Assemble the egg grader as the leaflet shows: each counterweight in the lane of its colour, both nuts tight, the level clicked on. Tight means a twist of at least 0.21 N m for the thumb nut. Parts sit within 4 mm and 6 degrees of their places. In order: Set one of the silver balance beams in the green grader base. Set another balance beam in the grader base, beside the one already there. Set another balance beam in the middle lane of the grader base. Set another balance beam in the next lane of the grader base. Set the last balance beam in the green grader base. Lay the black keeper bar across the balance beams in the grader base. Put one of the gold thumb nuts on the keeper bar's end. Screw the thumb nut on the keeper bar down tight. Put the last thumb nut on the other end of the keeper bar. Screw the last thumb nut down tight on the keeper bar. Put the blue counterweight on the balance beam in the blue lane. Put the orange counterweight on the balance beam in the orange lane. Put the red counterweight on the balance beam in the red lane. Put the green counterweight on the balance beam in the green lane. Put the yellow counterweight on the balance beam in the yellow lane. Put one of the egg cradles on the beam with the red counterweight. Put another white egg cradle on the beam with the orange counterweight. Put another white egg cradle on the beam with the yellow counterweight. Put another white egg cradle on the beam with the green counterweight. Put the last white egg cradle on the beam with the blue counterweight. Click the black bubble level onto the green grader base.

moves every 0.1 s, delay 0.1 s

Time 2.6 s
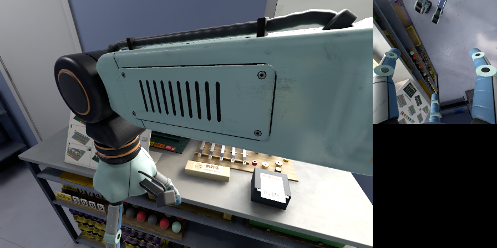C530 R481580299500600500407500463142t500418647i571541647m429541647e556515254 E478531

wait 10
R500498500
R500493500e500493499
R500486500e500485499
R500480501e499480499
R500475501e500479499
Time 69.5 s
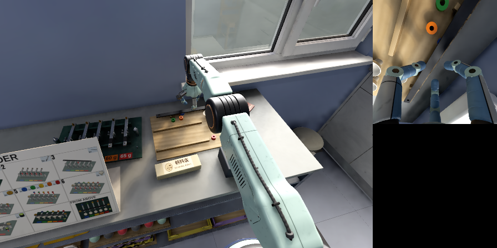C548 R511660428498599511474489596044t500470647i526515647m474515646e534589338 E485548

R500500500500500500500
hold
R500501500
R500508500
R499515500500501500500
R499518500
R500516500t500507500i494497500m505497500
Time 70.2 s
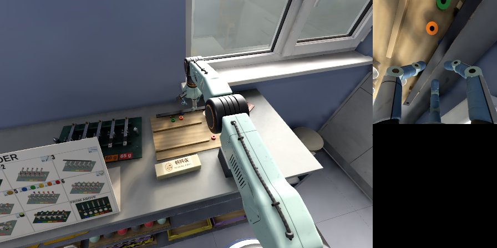C548 R511663428498599511475489596044t500470647i526515647m474515646e533590338 E485548

R501510500t500502499i498499499m501499499
R500504501t500506498i493496498m506496498
Rt500505500i496498500m504498500
R500501500t500503501m502499501
R500501500t500497501i500500501m502499501
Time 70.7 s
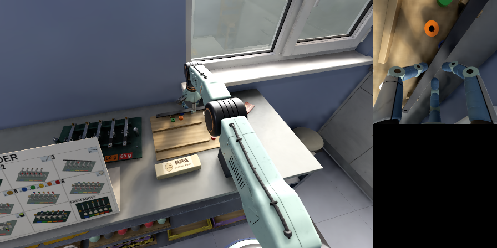C548 R510668428498599511475489596032t500476646i520512646m479512645e533593338 E485548

R500502500i502501500m503498501
Rm504497500
Rt500504499i497498499m502499499
Rt500509498i491494497m506496497
Rt500512496i486492494m510494494
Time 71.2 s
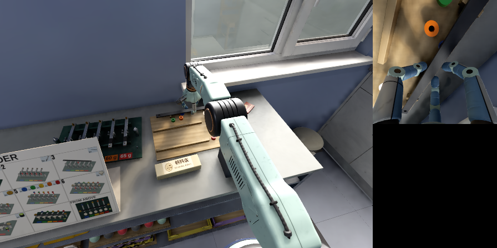C548 R510668428498599511475489596032t500473647i521513646m482511647e533593338 E485548

R500500500t500512496i487492494m511493494
Rt500512495m509493495
R500499500t500513495i495493497m505493497
R500492500i497493498m503493498
R500483500i498492498
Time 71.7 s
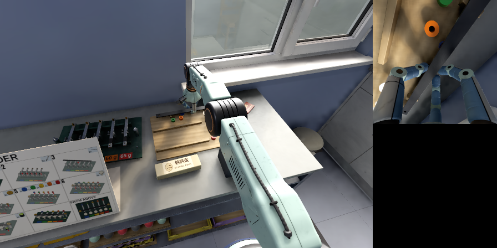C548 R510668428498599511475489596019t500477646i511510643m489510643e533593338 E485548

R500471500
R499463499t500512495i498491497m502492497
R493455496499500500500
R484454492
R468468484498502500500m501492498
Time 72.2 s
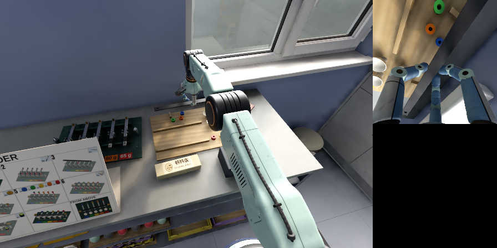C548 R509652428497599510475489596020t500476647i512509644m489509644e533585337 E485548

R454486476498503501500
R447496472498502501500i499491498m500492499
R446498472498502500500
R448500473497502500500
R450500475497502500500
